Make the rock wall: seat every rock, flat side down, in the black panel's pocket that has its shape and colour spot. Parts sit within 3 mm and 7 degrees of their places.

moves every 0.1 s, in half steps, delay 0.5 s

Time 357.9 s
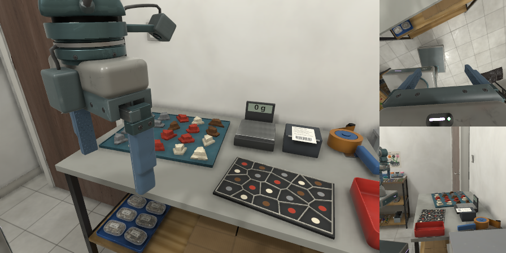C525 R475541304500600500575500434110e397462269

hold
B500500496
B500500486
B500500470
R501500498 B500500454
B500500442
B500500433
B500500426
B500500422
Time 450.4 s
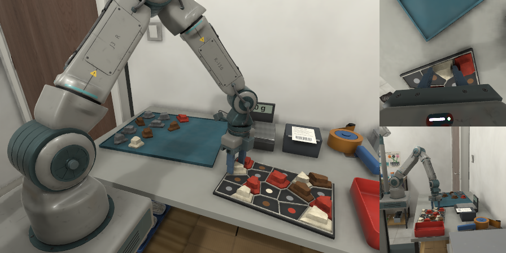C525 R536608396500600499573500568048e478484386

R442466590500534500500
R430474607500542500500
R426482616499546502500
R425488618499548502500e431520552
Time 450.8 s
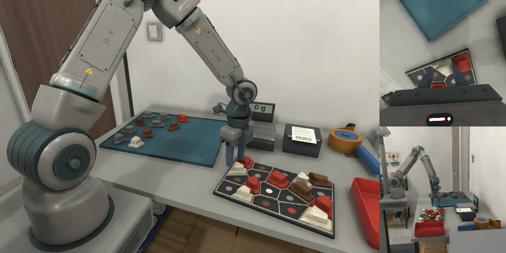C525 R534601397500600499575500567048e474481385

R424492620500548500500
R423496619500546500500
R423500619500546500500
R425502618500548500500
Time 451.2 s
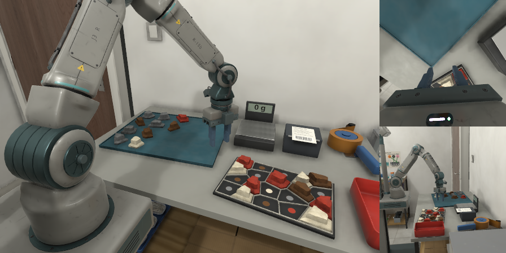C525 R522594416501600500589500545048e461479390

R423508617500548500500e444550552
R423514617500546500500e448558553
R429520610500544500500e456562550
R439526597502540501500e467562544
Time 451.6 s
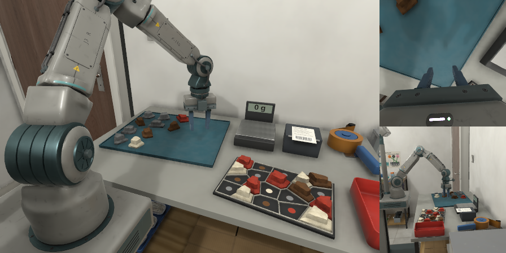C525 R507593441500600499599500513048e447484400

R454530574502530501500
R474532543502518501500
R489524519
R498510505
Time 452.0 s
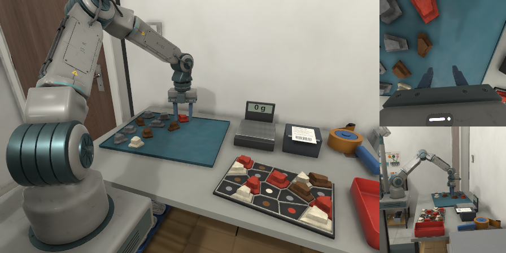C525 R491595465500600498598499480048e436494411

hold
R500500500500500500500
hold
R501500498
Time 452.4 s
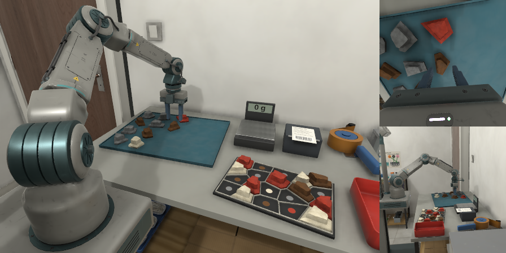C525 R483601479500600499592499462048e430506419

hold
R500500500
R500508500
R501518498
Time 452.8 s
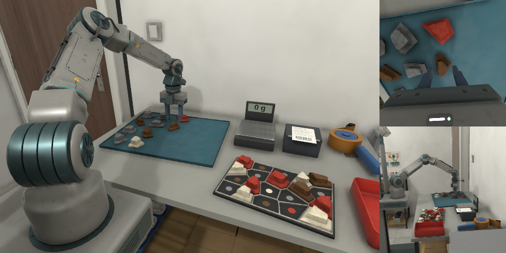C525 R483602479500600499592500462048e430506419

R501526498
R503528499
R502524501
R501516498
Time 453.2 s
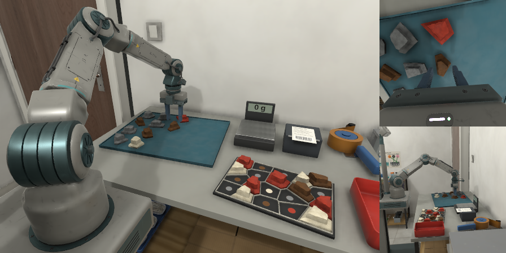C525 R483602479500600499592500462048e430506419

R500508500
hold
hold
hold
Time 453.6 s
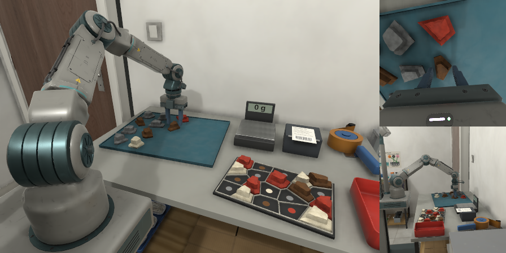C525 R483607479500600499592500462048e431508420

R500500500500500500460
R500500500500500500460
R498502499500500500490
R500504500500500500490
R500504500500500500490
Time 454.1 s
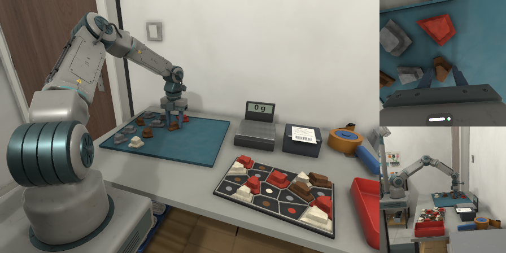C525 R483608479500600499592500462048e431509421

R500504500500500500490
hold
hold
hold
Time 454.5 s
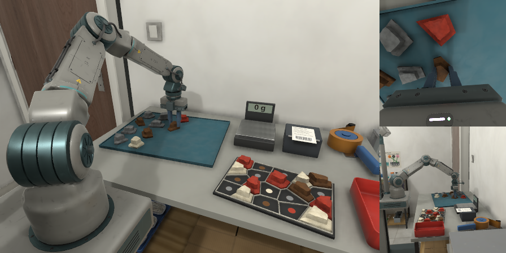C525 R483608479500600499592499462028e431509421

hold
R500490500
R502476496500502500500
R512462477500508500500
R528456453500516500500
R545456424500528500500e502452470
R558460401500536500500e507450466
R567468385500542500500e514450465
R571474376500544500500e520456465
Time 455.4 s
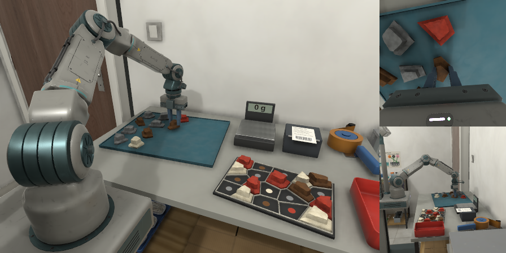C525 R483605478500600499592499461028e431507420

R572478374497544501500
R572482374498544499500
R574486375498544499500
R574490375500546500500e539480480
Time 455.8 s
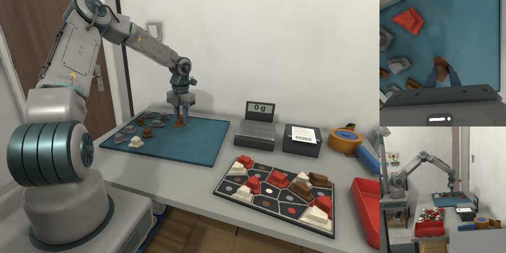C525 R495596458500600500580500440028e433495412

R574494375500546500500e544488485
R572498374498544499500e550494485
R572502374498544499500e560498488
R571506376500544500500e566504490
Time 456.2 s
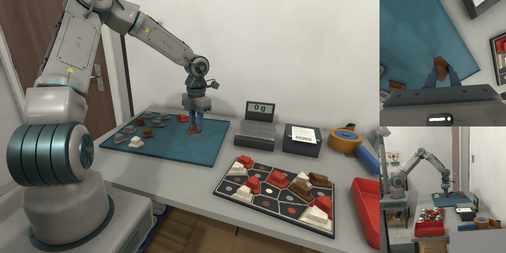C525 R509592432500600499557500418028e439488405

R564514386500540500500
R555522402498534499500
R538526434498524499500
R520526465500514500500
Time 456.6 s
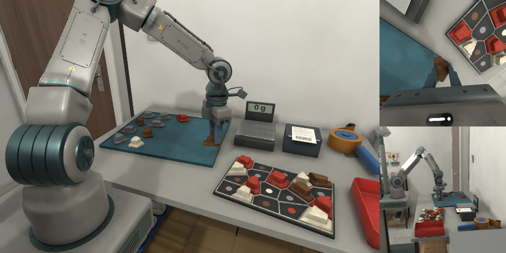C525 R524592406500600499527500404028e450486402

R508516486
hold
hold
hold
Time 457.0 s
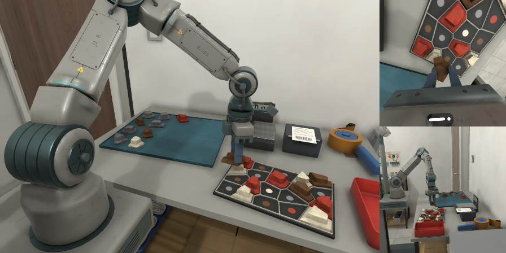C525 R534595387499600499505499400028e460488401

hold
R497512501
R497526501
R498534499
R500534500
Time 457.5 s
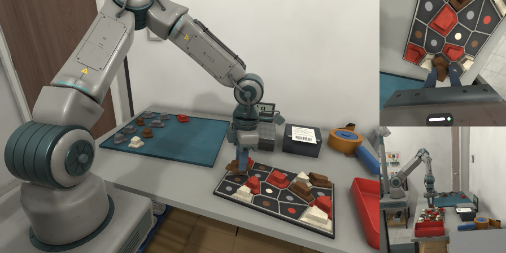C525 R536598385499600500501500400028e465490401

R498530499
R500524500e508516512
R500514500e504512511
R500508500e502508505
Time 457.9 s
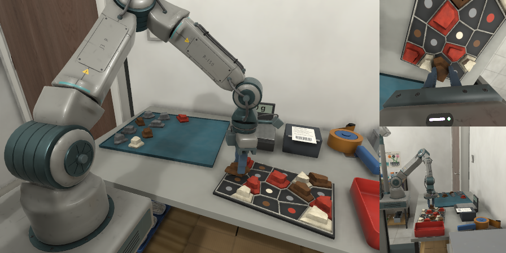C525 R536602385499600500501500400028e467491402

R500504500e500502500
hold
hold
R500500500498500499510
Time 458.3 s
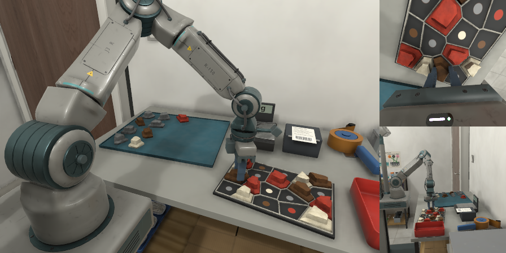C525 R536607385499600499501499400028e469494403

hold
R500498500
R500486500
R497472501
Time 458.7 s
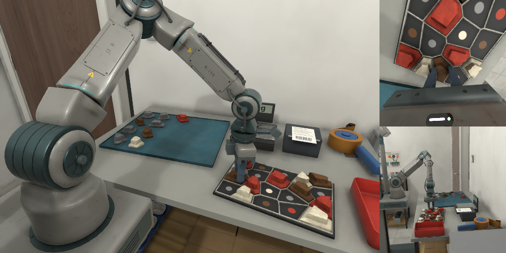C525 R536608385499600499501499400028e469495404

R488458508502496501500
R473452516500490500500
R444454536500478500500
R416462556500466500500e411454484
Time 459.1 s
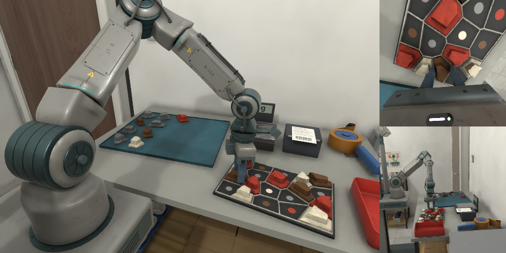C525 R536608385500600499501499400038e469495404

R392470570500456500500e399456481
R382478577500452500500e398460474
R376486580500450500500e403464467
R376490580499450502500e412472467
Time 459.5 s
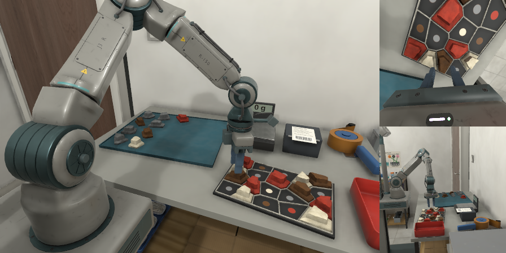C525 R532599387500600499506499400038e464490402

R376494580499450502500e420478468
R376498580499450502500e427486472
R376502580500450500500e434492477
R376504580502450501500e440498482
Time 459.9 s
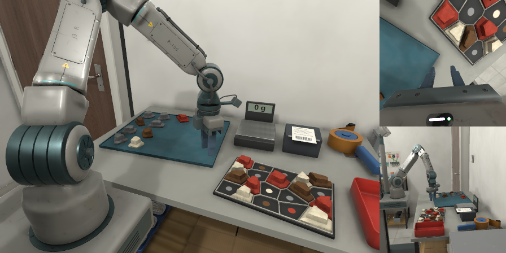C525 R510594402500600499536499407038e444481397

R376510580501450503500e445504491
R378514577501452503500e450512499
R387522572500456500500
R402528561500462500500
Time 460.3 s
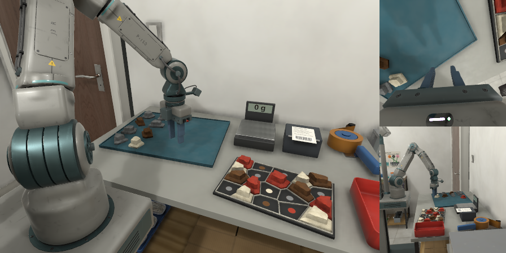C525 R481593420500600499570499429038e423476390

R435532543501474503500
R465530524501486503500
R490518508
R497506501
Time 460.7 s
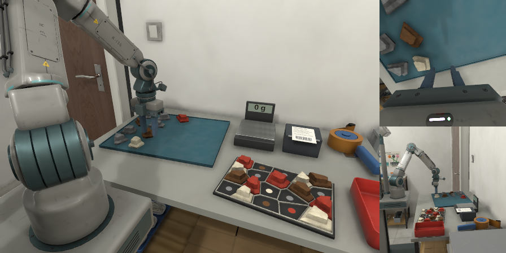C525 R459595435500600499589499453038e414477389

hold
hold
hold
hold
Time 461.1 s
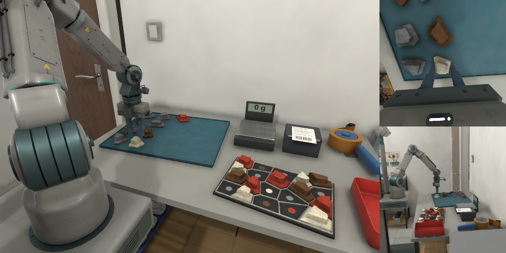C525 R447601442500600499595500469038e409481392

R500502500500498500511
R502504501
R502510501500498500500
R502516501
R501524498
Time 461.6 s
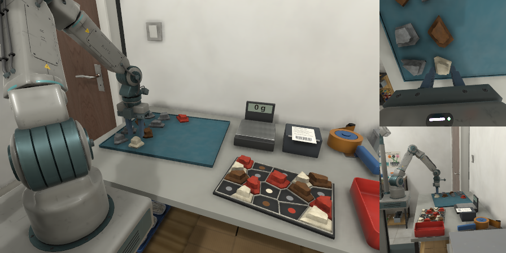C525 R447601442500600499595500469038e409481393

R501528498500498500500
R500524500
R500516500
R500508500
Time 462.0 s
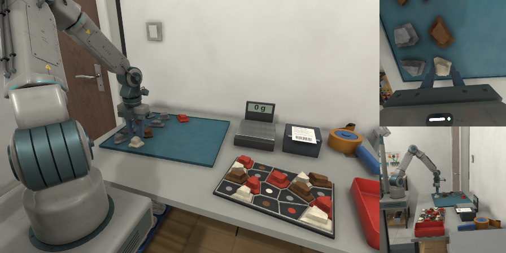C525 R448603443500600499595500470038e409482393

hold
hold
hold
R500500500500500500460
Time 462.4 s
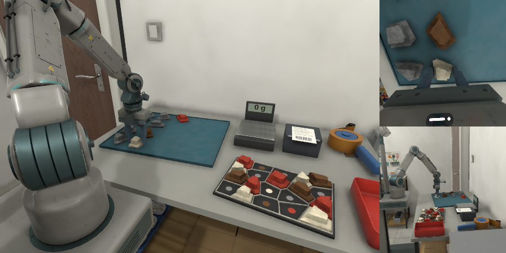C525 R448608443500600499596500471049e410484396

R500500500500500500460
R500500500500500500467
hold
hold
hold
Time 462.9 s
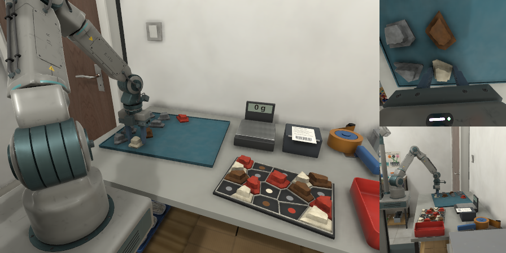C525 R448608443500600499596500471049e410485397

R500488500
R503474497e494490484
R524460485
R550458467
R582458449500502500500
R606464434
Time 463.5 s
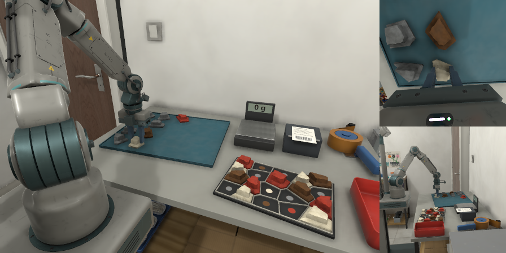C525 R448608443500600499596500471032e410485397

R619470424e565472481
R626476420e565480487
R627482421
R628484419
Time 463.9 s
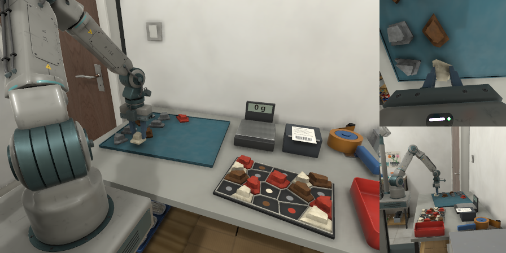C525 R452601440500600499596500471032e412481393

R628486419501502498500
R626488420e574504502
R626492420
R626496420498502499500
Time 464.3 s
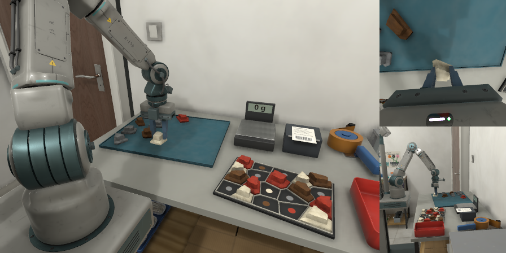C525 R475595425500600499595500470032e425474388

R628498419
R628500419e592528506
R628502419e595534503
R626508420e599538498
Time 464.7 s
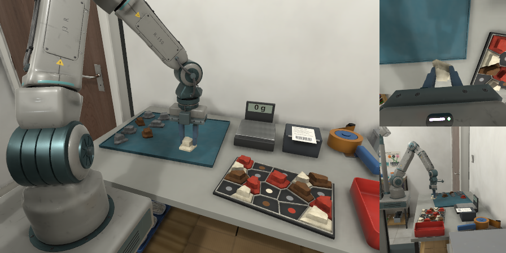C525 R501592408500600500595500469032e441473387

R614516426501502498500e597540493
R599522435e587542491
R568526456
R537524475
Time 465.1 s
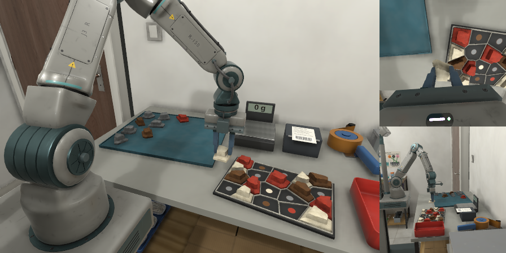C525 R527592391499600499595500468032e460477388

R514514493
hold
R500500500
hold
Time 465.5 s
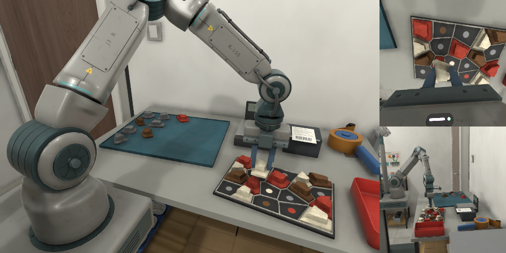C525 R551595376500600500595500468032e480486387

R500502500
R497512501
R497524501
R498534499
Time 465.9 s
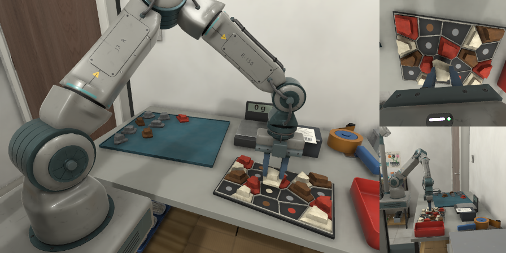C525 R556598373500600500595500468032e485489387

R500536500
R500530500
R500522500
R500514500
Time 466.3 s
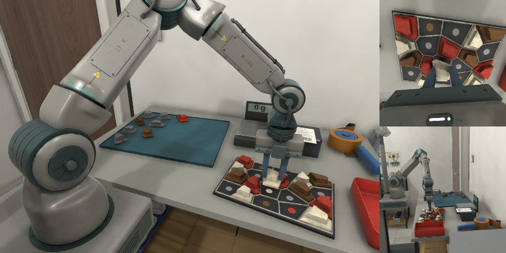C525 R556601373500600500595500468032e486490387

R500510500
hold
hold
hold
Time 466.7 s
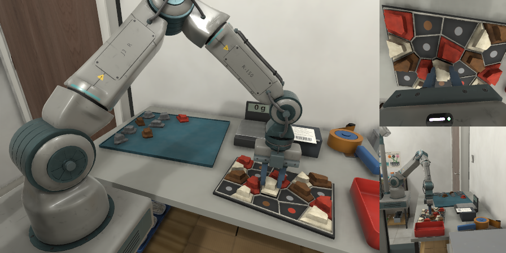C525 R556607373500600499595500468032e488492388

R500502500500500500511
hold
hold
hold
R498494499
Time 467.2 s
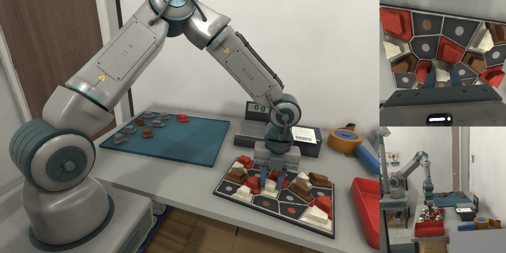C525 R556608373500600500595500468032e489493388

R498482499
R496466505
R485454513500498500500
R464452532500494500500e448470509
R437460557500490500500
